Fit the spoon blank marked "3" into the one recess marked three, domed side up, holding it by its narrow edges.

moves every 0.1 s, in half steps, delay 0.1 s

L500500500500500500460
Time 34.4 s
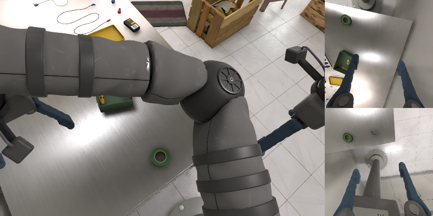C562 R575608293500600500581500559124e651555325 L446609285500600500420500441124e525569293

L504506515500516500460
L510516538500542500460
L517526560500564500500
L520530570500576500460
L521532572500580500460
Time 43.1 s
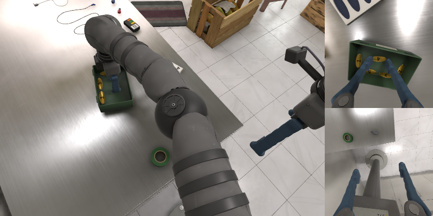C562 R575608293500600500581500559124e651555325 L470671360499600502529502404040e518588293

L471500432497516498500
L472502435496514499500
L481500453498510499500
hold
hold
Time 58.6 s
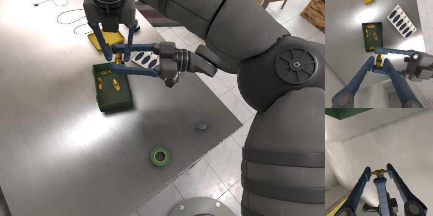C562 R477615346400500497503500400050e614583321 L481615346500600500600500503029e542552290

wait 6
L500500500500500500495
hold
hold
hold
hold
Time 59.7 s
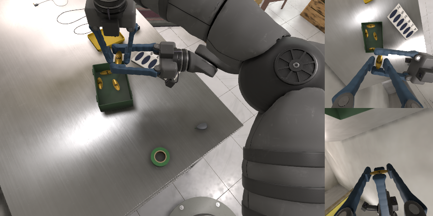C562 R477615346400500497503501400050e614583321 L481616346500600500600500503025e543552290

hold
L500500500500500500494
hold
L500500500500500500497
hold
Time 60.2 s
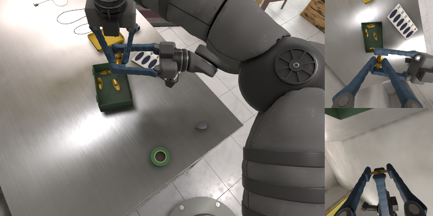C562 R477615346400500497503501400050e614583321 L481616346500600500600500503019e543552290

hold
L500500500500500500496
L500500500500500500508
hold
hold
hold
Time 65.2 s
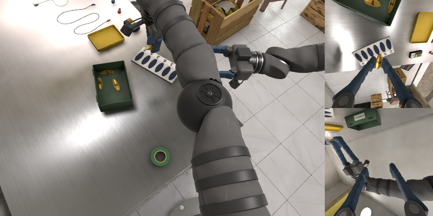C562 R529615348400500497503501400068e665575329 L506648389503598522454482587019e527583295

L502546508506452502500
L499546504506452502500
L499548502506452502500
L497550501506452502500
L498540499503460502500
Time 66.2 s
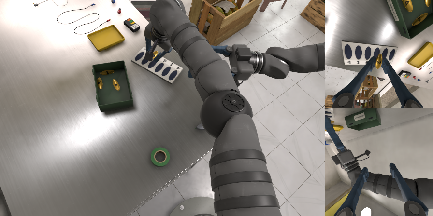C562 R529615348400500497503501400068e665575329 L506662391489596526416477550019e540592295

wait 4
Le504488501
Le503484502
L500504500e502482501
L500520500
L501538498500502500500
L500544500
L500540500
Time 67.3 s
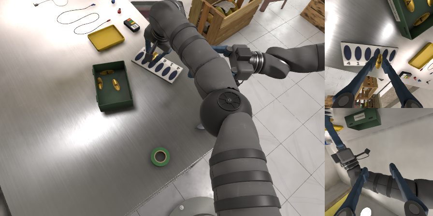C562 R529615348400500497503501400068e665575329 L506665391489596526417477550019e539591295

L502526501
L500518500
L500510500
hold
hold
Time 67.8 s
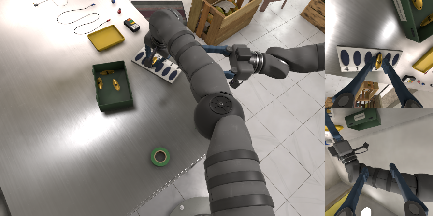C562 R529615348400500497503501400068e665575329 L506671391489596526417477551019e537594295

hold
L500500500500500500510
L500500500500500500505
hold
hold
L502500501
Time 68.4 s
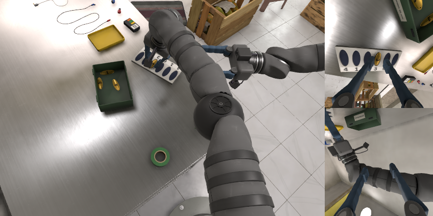C562 R529615348400500497503501400068e665575329 L506671391489596526417477551026e537594295

L500488500
L500472500500500500536
L500442500
L500414500
L500394500e525434502
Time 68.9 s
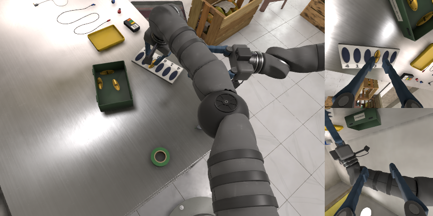C562 R529615348400500497503501400068e665575329 L506665391490596526417477551024e539592295

L501390498e519432501
L501420498e510448500
hold
L500488500
hold
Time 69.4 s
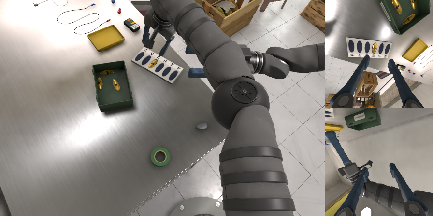C562 R529615348400500497503501400068e665575329 L506649391490596526417477551060e542581295

hold
hold
hold
hold
hold
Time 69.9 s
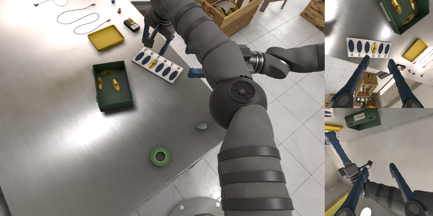C562 R529615348400500497503501400068e665575329 L506648391489596526417477551060e541581295

hold
hold
hold
hold
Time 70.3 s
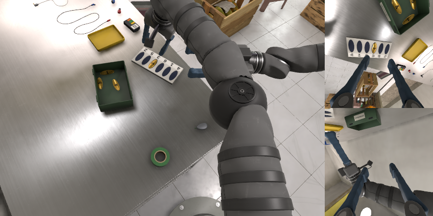C562 R529615348400500497503501400068e665575329 L506648391489596526417477551060e541581295

hold
hold
hold
hold
hold
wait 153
done
